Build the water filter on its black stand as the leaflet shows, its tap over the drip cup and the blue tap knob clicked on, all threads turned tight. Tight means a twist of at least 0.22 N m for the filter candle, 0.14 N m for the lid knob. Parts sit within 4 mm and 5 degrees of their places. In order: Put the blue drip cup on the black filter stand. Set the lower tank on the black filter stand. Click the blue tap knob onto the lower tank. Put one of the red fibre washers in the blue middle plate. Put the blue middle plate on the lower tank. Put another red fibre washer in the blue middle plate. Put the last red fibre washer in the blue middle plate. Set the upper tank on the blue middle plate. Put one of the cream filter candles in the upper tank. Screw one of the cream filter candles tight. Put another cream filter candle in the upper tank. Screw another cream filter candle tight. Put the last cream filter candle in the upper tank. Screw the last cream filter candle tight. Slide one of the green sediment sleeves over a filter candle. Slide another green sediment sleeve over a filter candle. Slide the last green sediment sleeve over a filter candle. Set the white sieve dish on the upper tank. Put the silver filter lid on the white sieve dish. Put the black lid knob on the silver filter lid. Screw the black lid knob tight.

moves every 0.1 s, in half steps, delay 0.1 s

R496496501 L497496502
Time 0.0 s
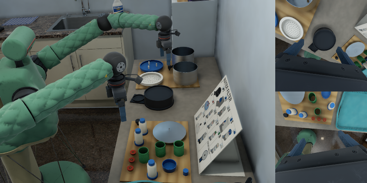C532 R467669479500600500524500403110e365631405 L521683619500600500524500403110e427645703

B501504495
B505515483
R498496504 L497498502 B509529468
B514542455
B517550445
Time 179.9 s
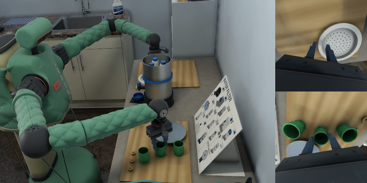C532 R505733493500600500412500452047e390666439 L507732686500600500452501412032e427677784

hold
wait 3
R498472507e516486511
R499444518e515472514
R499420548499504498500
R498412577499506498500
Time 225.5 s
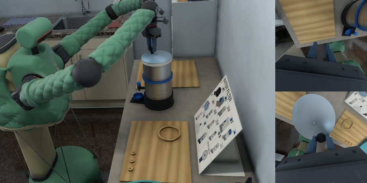C532 R505655601499600499561500421030e436628498 L501664677500600500452500412028e431650773

R519494538502490499500
R505496514
R498496501502498499500
hold
R499498498500500500500
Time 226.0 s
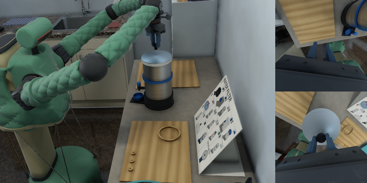C532 R508655606500600500565500424030e439627504 L501664676500600500452500412028e431650773

hold
R499506498500492500500
R498514497500484500500
R496518495500486500500
R498518497499490498500
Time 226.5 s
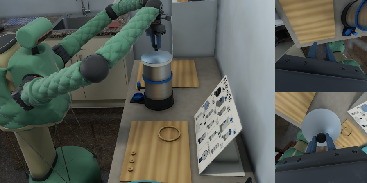C532 R509658606500600500571500430030e440630503 L501664676500600500452500412028e431650773

R496518498
R497518500500498500500
R497516500
R496514498
hold
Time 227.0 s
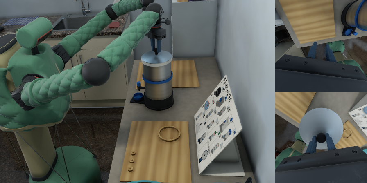C532 R508663606500600500573500432030e441632502 L501664676500600500452500412028e431650773

R498502497
hold
hold
R498502497500546500500e499490508
R498502497500594500500
R498502497500614500500e490472510
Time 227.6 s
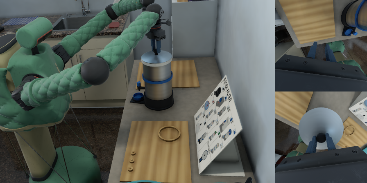C532 R508663606500600500555500417030e440631502 L501664676500600500452500412028e431650773

R498502497500612500500
R499504498500614500500e489470516
R499504498500614500500
R499504498500614500500e486468518
R499504498502614499500
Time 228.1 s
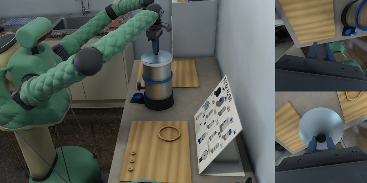C532 R508663606500600500455500411030e435621504 L501664676500600500452500412028e431650773

R499504498500618500500e486466521
R499504498500618500500
R499504498499618498500e482462526
R499504498500620500500
R499504498500620500500e480460533
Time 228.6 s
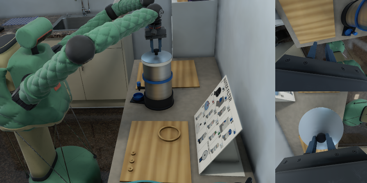C532 R508663606500600500400500499030e428609508 L501664676500600500452500412028e431650773

R498504497500618500500
R498504497499618498500e480458540
R500504497500622500500
R499506498500622500500e479458551
R499506498500620500500
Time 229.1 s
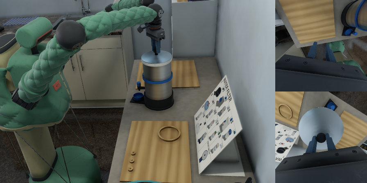C532 R508663606500600500455500589030e419596515 L501664676500600500452500412028e431650773

R498506497500620500500e476458561
R499506496500618500500
R498506497500620500500
R499506496500618500500e478464577
R499506496500600500500
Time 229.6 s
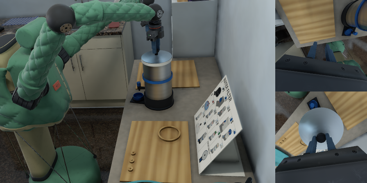C532 R508663606500600501560500580030e409583529 L501664677500600500452500412028e431650773

R499506496498570501500
R499506496498548501500
R499506496500540500500
R498506497500540500500
R498506497498540501500
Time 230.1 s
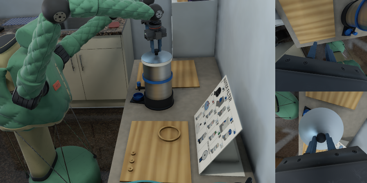C532 R509663606500600501595500531030e402576542 L501664676500600500452500412028e432650773

R498506497498558501500e508500534
R498504497498586501500e513504523
R498502497498582501500e517510512
R498502497500546500500
R498502497500514500500
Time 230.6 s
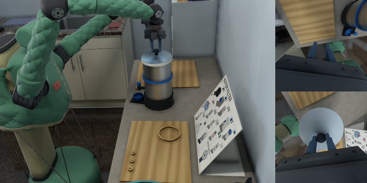C532 R509663606500600500597500477030e400574546 L501664676500600500452500412028e432650773

hold
hold
R496498498
hold
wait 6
R498500497500500500510e526516498
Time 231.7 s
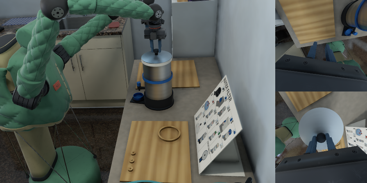C532 R508663606500600500597500474030e400574546 L501664676500600500452500412028e431650773

R498502497498494501500e535524481
R498500497498462501500e551538454
R500498497501426502500
R499496496501404502500
R498496497500392500500e553548447
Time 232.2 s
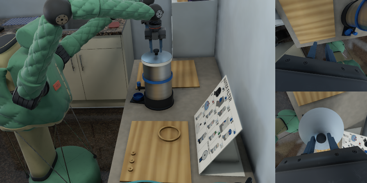C532 R509663606499600500599501511040e408581532 L501664676500600500452500412028e432650773

R496496501502384499500
R496496501502384499500e554556452
R498498497500384500500
R498498497500382500500e552560463
R498498497500382500500
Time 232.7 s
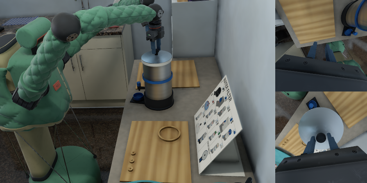C532 R509663606500600499547500588040e415591520 L501664676500600500452500412028e431650773

R496498498500384500500e548558471
R498498497500382500500
R497496500500382500500e545558481
R497498500501382502500
R497498500501382502500e542556486
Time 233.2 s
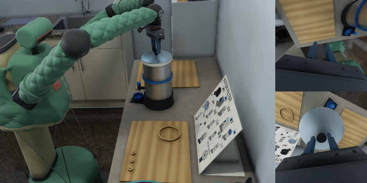C532 R509663606500600499433501575040e427607508 L501664676500600500452500412028e431650773

R498498497500388500500e532542493
R498496497500398500500e524532499
R496498498500402500500
R497498500500396500500e532546496
R497498500500394500500
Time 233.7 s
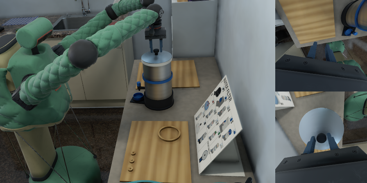C532 R509663606500600500401500484040e432616505 L501664676500600500452500412028e431650773

R498498497500432500500
R498498497500478500482
hold
hold
hold
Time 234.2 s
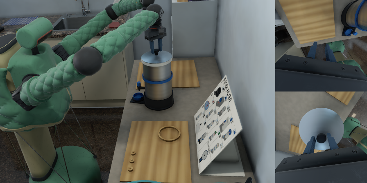C532 R509663606500600500416500446036e434620504 L501664676500600500452500412028e431650773

hold
hold
R498498497500508500500
R498502497500548500500e500488513
R498506497500592500500
R498506497500612500500e489468521
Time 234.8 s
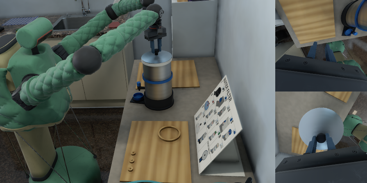C532 R509663606500600500408500460030e433618504 L501664676500600500452500412028e431650773

R499506498500618500500
R499506498500618500500e485464529
R499506498500618500500
R499506498500618500500e481460535
R499506498500616500500
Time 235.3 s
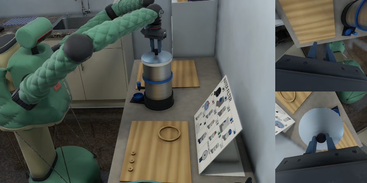C532 R508663606500600500421500561030e426606509 L501664676500600500452500412028e431650773

R499506498500618500500e481460542
R499506496500618500500
R499506496500616500500e480460550
R499506496500616500500
R498506497500618500500
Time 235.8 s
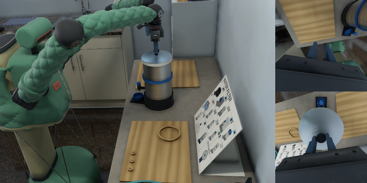C532 R508663606500600500518500598030e417593518 L501664677500600500452500412028e431650773

R498506497500616500500e480462566
R498506497498618501500
R498506497497618500500
R498506497498616501500e479468581
R498506497500618500500
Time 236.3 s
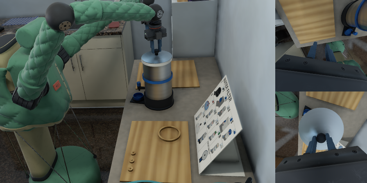C532 R509663606500600500598500518030e405578538 L501664676500600500452500412028e432650773

R498504497498612501500e489484568
R498502497498608501500e505498539
R496502495500570500500
R496502495500530500500e519510508
hold
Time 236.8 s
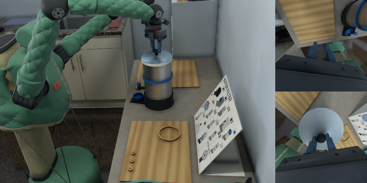C532 R509663606500600500580500440030e400574546 L501664676500600500452500412028e432650773

hold
R496498498
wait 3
R497498500500500500510
hold
hold
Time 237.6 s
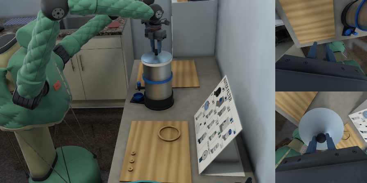C532 R509663606500600500578500438036e400574546 L501664676500600500452500412028e431650773

hold
R498496497500498500500
R498496497500464500500
R498498497500416500500
R498500497500390500500
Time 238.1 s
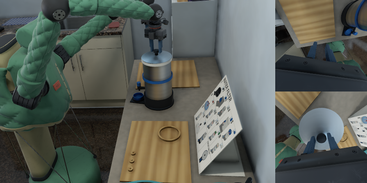C532 R509663606500600500594500465040e403577539 L501664677500600500452500412028e432650773

R498498497500384500500
R496496498500384500500e556554445
R497496500500384500500
R497498500500382500500e555558456
R498498497500380500500
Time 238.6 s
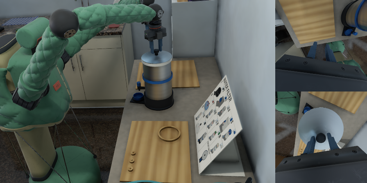C532 R509663606500600499574500567040e414589522 L501664676500600500452500412028e431650773

R498498497500382500500
R498498497501382502500e550560467
R497498500501380502500
R497498500500380500500e547558477
R496498498500384500500
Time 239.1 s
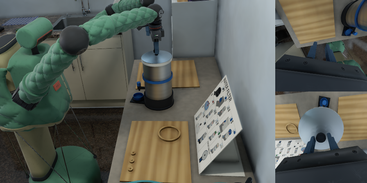C532 R509663606500600500483500599040e422601512 L501664676500600500452500412028e431650773

R496498498500380500500e542558483
R498498497500380500500
R499498498500380500500e540556490
R497498500501384502500
R496498501501384502500e536550495
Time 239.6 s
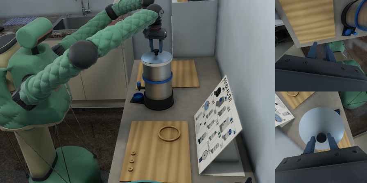C532 R509663606500600500404500528040e430614506 L501664676500600500452500412028e431650773

R498498497500386500500
R498496497500388500500e532548499
R496498498500412500500
R496498498500458500500
R497498500500490500481
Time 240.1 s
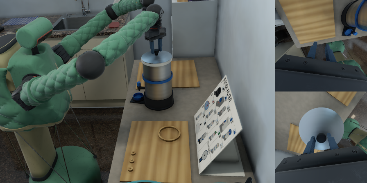C532 R509663606500600500420500440040e437625502 L501664676500600500452500412028e431650773

hold
hold
R498496497
hold
hold
R496498498500526500500
